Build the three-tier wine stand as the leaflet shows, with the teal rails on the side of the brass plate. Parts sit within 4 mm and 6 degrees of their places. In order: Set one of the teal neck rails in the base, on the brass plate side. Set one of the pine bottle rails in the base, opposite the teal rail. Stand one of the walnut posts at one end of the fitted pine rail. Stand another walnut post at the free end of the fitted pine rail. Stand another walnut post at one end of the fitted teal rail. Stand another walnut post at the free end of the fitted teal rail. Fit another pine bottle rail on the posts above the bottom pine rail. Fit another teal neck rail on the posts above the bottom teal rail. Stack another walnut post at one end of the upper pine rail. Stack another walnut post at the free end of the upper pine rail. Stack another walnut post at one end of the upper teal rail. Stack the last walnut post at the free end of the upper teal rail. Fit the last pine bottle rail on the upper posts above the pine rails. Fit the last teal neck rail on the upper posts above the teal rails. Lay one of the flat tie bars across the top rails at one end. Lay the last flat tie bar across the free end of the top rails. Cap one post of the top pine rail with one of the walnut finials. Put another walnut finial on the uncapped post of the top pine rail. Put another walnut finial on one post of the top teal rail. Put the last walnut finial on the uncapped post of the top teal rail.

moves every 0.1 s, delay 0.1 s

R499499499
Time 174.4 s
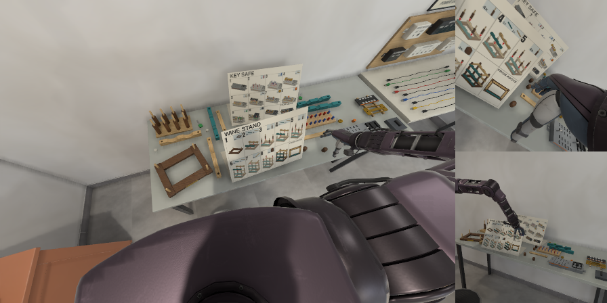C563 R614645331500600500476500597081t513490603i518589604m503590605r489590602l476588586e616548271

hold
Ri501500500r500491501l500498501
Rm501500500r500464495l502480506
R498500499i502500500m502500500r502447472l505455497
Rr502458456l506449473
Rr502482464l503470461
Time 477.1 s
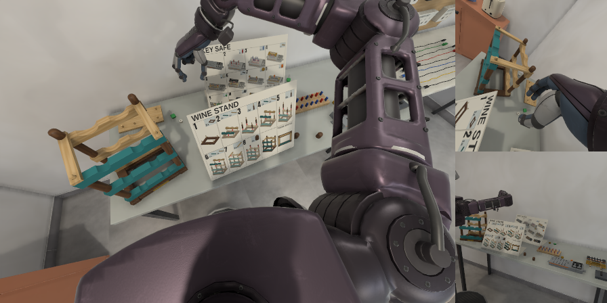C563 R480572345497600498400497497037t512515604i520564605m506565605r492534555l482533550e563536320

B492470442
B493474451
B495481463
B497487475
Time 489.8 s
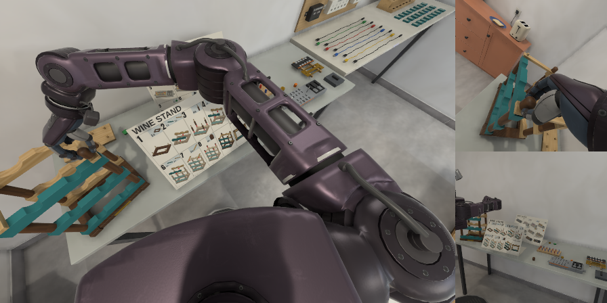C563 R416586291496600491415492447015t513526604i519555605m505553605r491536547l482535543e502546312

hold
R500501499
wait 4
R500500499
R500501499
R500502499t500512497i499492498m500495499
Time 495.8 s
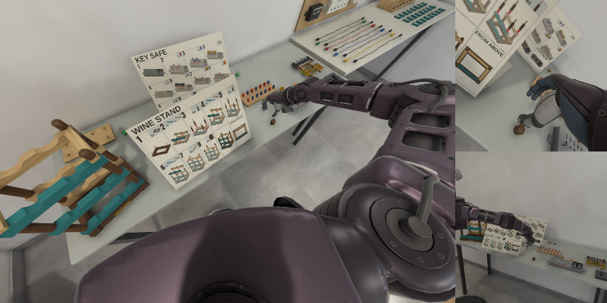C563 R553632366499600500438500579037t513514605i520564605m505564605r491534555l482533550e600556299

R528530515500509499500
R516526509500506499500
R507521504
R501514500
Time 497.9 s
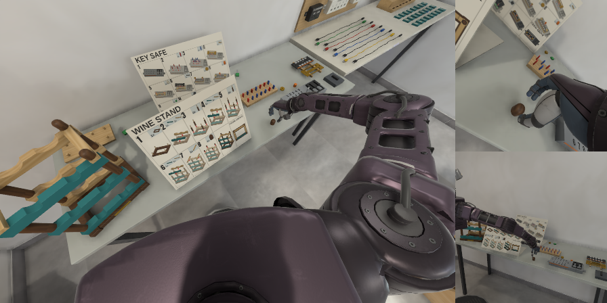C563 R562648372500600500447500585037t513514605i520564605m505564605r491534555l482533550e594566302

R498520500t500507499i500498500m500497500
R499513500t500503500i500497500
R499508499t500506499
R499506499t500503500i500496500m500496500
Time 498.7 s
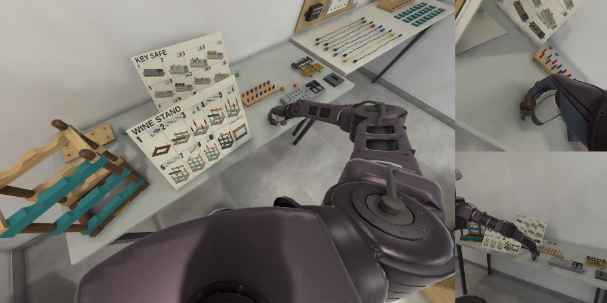C563 R562657372500600500447500585021t513522604i520555605m505557605r491534555l482533550e591573303

Rt500499500i500499500m500499500
Rt500506498i500498499m500498499
Rt501514495i499495498m500495497r500500497l501500498
Rt502519493i499492497m500492496
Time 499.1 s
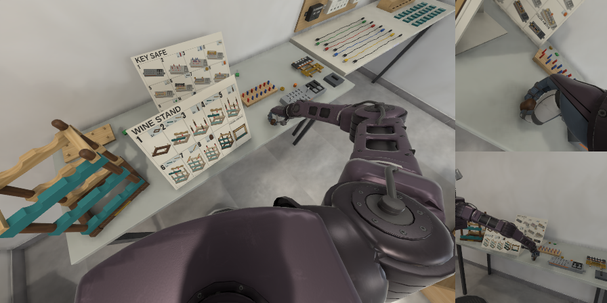C563 R562657372500600500447500585019t513523604i520554605m505555605r491534555l482533550e591573303

Rt501513496i499493498m500493497
Rt500510498i499494499r500500498l501500498
Rr500500498
Rm499494498r500500498l500500498
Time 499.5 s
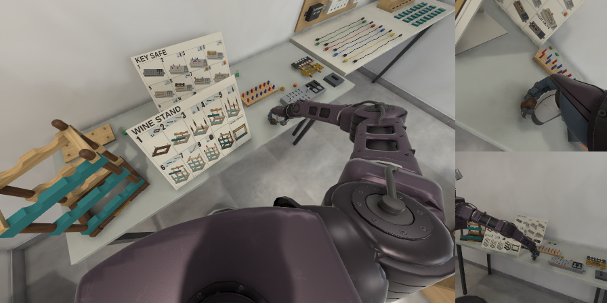C563 R562657372500600500447500585016t513525604i520553605m506555605r491534552l482533548e591573303

Ri499495498r500500498l500500498
R499495499
R499487499r500501498l500501498
R496475497501498500500
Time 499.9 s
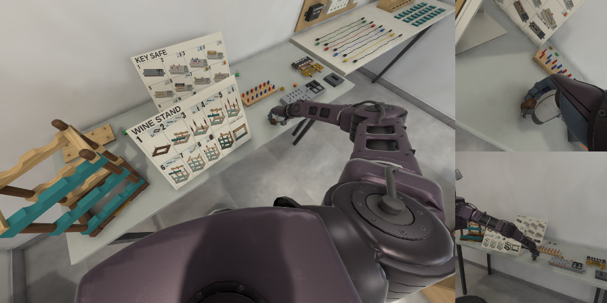C563 R562657372500600500447500585016t513525604i520552605m505554605r492534550l482533545e591573303

R492465492501495500500
R484459486500491500500r500501498l500501499e516471495
R478456481499487500500t501512496m500494498
R473454478499484500500t501514495i499494498m500493497r500501499
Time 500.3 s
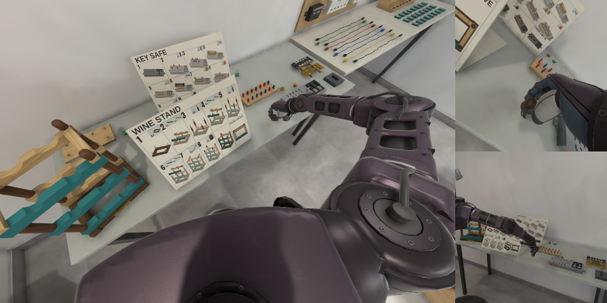C563 R560646370500600501442499582016t513525604i519552605m505554605r492535548l482534544e596564301

R471454476500482500500t501516494i499493497m500492497
R469454475500482500500t501516495i499492498m500491497
R469455475499482500500
R468456474499482500500
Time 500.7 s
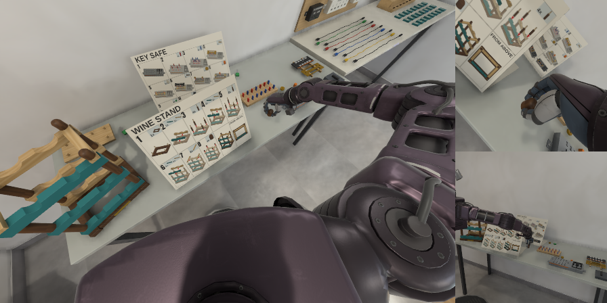C563 R550628362500600501426500567015t513526604i520553605m505555605r492536547l482535543e601556298

R468457474499482500500e503485498
R467457473499482500500
R467457473499482500500
R467458473500482500500
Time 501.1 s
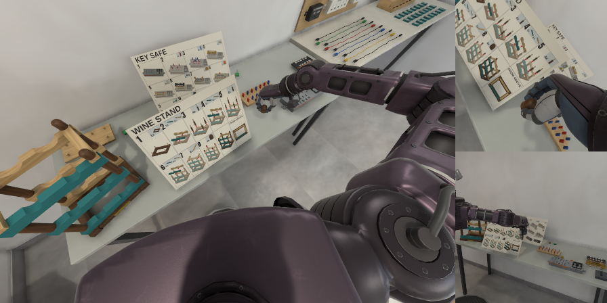C563 R538612352501600501413500549015t513526604i520552605m505554605r492536547l482535543e603550296

R467458473500483500500
R467458473499483500500
R467458473499483500500
R467458473499483500500e489483511
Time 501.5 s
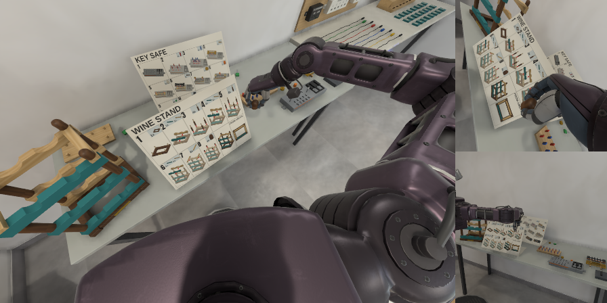C563 R526596342501600501404500528015t513526604i520552605m505554605r492536547l482535543e601546298

R467458473499483500500e486482513
R469460474499484500500e484480513
R472464477500486501500
R477471481500488500500
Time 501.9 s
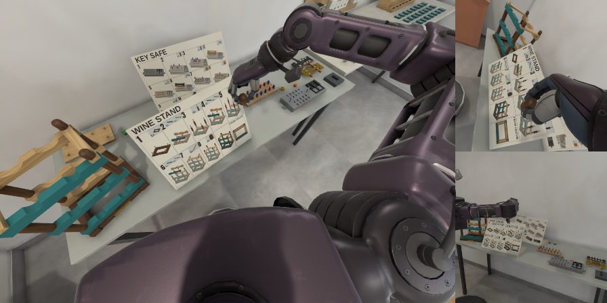C563 R514580332501600500400501506015t513526604i520552605m505554605r492536547l482535543e596539303

R483478486500491500500t501513496i499494498m500493497
R489486491499494500500t500511497i499495498m500494498
R494493495
hold
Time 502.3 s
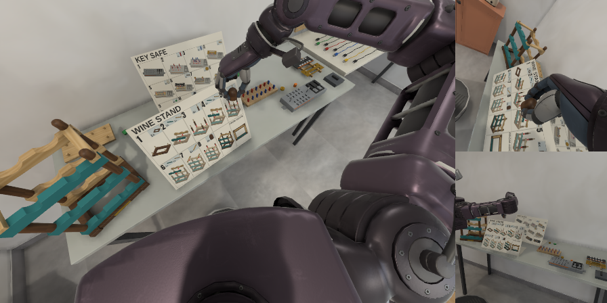C563 R508571326500600501400500493015t513525604i520552605m505554605r492536547l482535543e591535306

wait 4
R499500500
hold
hold
R499500499
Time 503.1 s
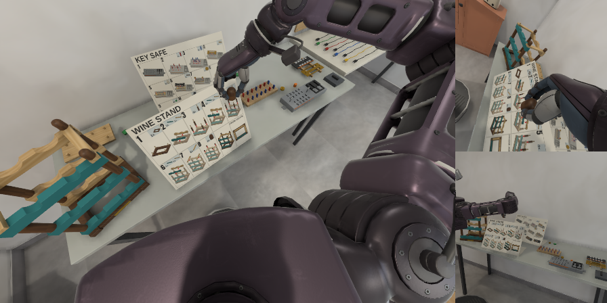C563 R507571326500600500400500492016t512525604i519552605m505554605r492536547l482535543e591535306

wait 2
B500502503
B499509511
B497519524
B494529537
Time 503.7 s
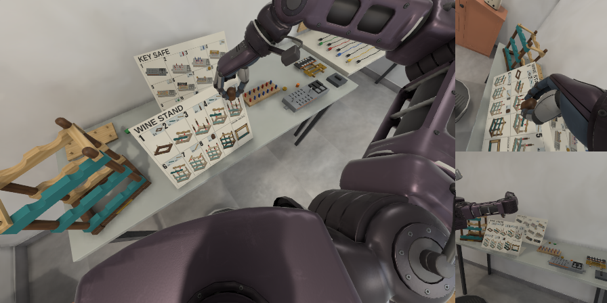C563 R507571326500600500400500493016t512525604i519552605m505554605r492536547l482535543e591535306

B493538548
B491546558
B489553567
B487557574
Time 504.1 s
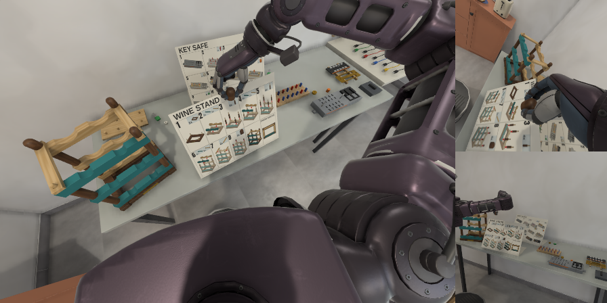C563 R507571326500600500400500492016t512525604i519552605m505554605r492536547l482535543e595534305

B487560578
B486562581
B486562580
B487561578
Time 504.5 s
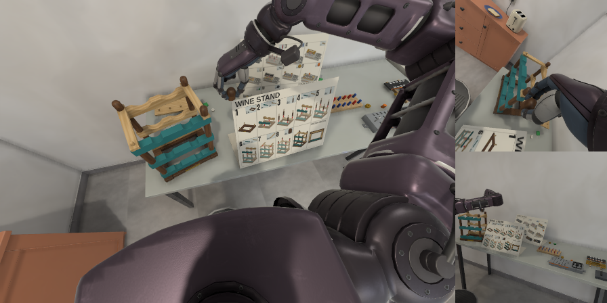C563 R507571326500600500400500492016t512525604i519552605m505554605r492536547l482535543e597534305

B488556572
B489551566
B491545559
B493537548
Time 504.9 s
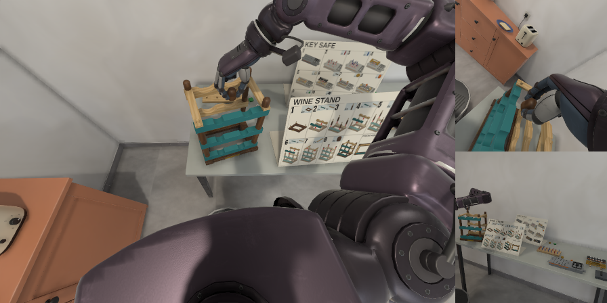C563 R508571326500600500400500492016t512525604i519552605m505554605r492536547l482535543e596535305

B495529536
B497518523
B499508511
hold
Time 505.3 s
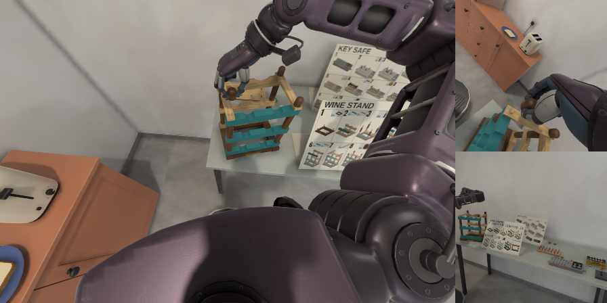C563 R508571326501600500400501492016t512525604i519552605m505554605r492536547l482535543e593535306

hold
hold
hold
hold
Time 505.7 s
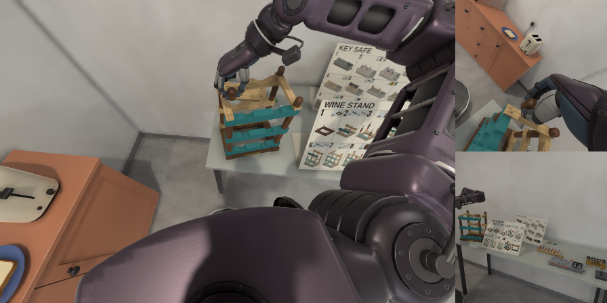C563 R507571326500600500400500493016t512525604i519552605m505554605r492536547l482535543e591535306

hold
hold
R498509499500498500500
R496518498500496500500
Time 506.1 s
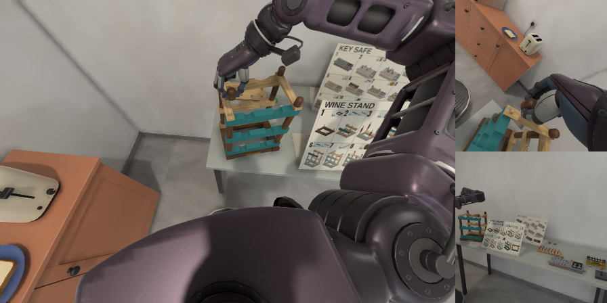C563 R507571326500600500400500492016t512525604i519552605m505554605r492536547l482535543e591535306

R496522498500496500500
R498520498500497500500
R499514499
R500508499
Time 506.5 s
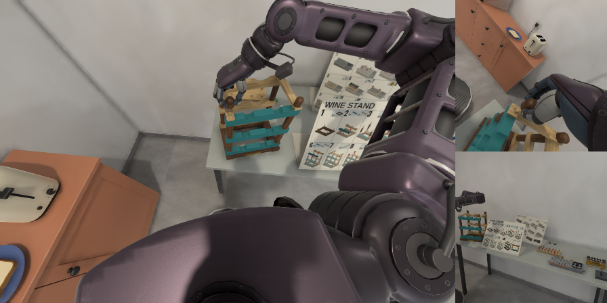C563 R506579326500600500401500488016t512525604i519552605m505554605r492536547l482535543e590538307

hold
hold
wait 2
Rt502511497i500496499m500493497
hold
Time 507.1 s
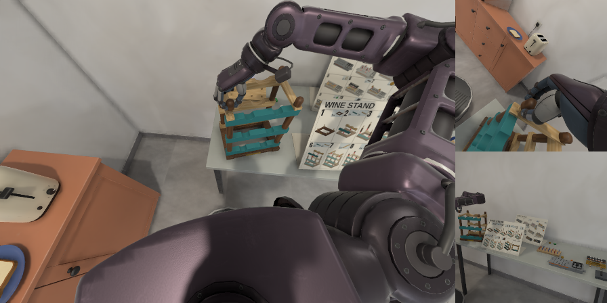C563 R507580326500600500401500487016t512525604i519552605m505554605r492536547l482535543e591539307

hold
R499505498500500501500
R499510497500500502500
R499512497
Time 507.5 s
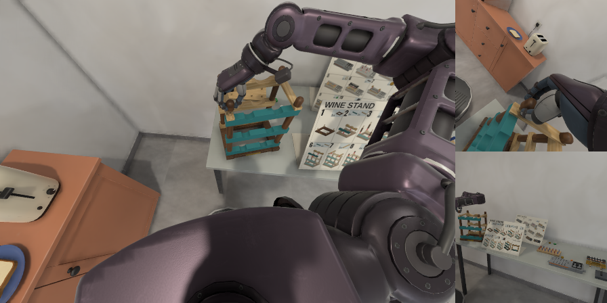C563 R506581326499600500401499487016t514525604i520552605m505554605r492536547l482535543e591539307

R499509498
R499507499
R499505499
R499505499t500512497m500494498
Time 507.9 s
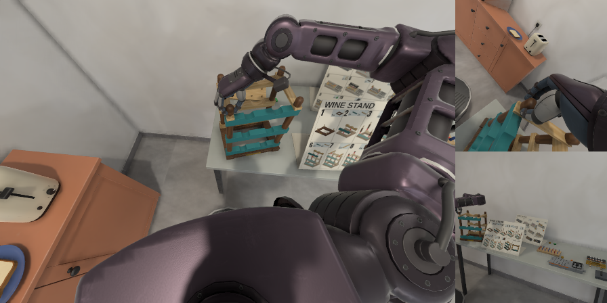C563 R506585325498600500401498488016t514525604i520552605m505554605r492536547l482535543e591541307

R499505499
R499504499
R499503499
hold
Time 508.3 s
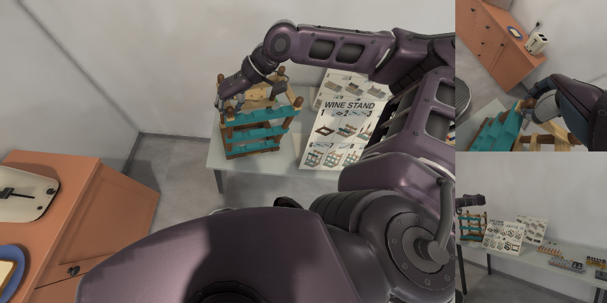C563 R506587325498600500401498488016t513525604i520553605m505554605r492536547l482535543e591542307

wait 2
R499500499
hold
R499501499
R499502499t500509497i499497499m500495498
Rt500503499i500499499m500498499
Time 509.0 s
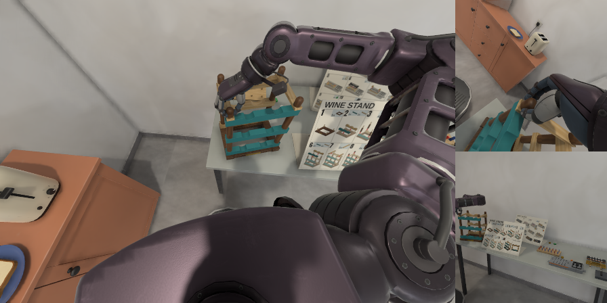C563 R506587325498600500401498488016t513525604i520553605m505554605r492536547l482535543e591543307

R499501499t500499500i500501500m500501500
Rt500497500i500503500m500503500
Rt500495500i500505500m500505500
Rt500490500i500510500m500510500r500500501l500500501
Rt500492500m500507500r500498505l500499505
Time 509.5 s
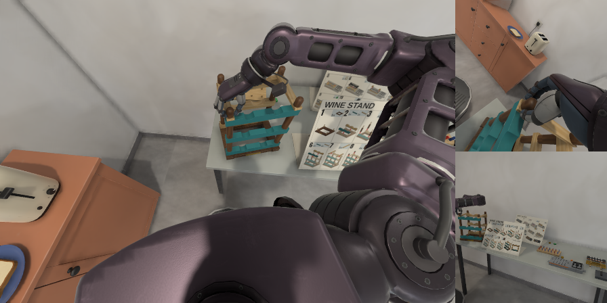C563 R506588325498600500401498488022t513522604i520556605m505558605r492536547l482535543e591543307

Rr500499504l500499504
Rl500499502
Rr500500502l500500501
Rl500500501
Rr500500502
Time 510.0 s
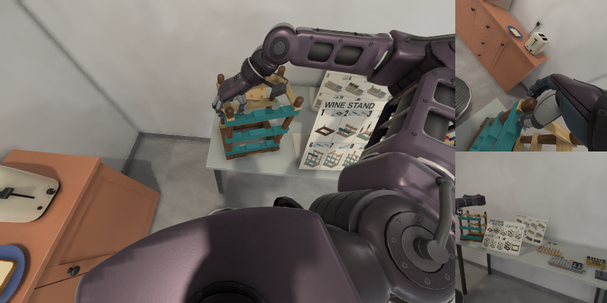C563 R506588325498600500401498488038t513514604i520564605m505565605r492534552l481533547e591543307

Rr500500502l501500501
Rl501500501
hold
Rr500500501l500500501
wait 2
R499492499
R499482499l500499501
R499469497e500486498
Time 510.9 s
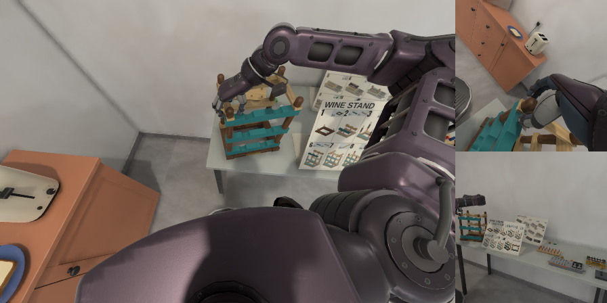C563 R506587325498600500401498487038t513514604i520564605m505565605r492534555l482533549e591543307

R498461493t499494500i500507500m500506500e500481497
R497454486t499482500i500519500m500518500e500478496
R496453479500499500500t500477499i500521500m500524500e500479495
R496457476e500480495
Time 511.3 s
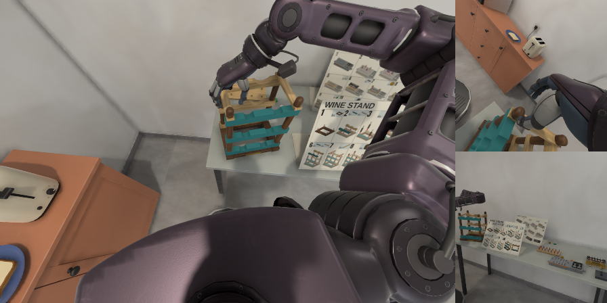C563 R506573323498600500401498488053t512507605i520573605m505572605r492534555l482532550e591536306

R496463478i500506499
R496472482499500500500i500503499m500502500
R497480487
R498487492
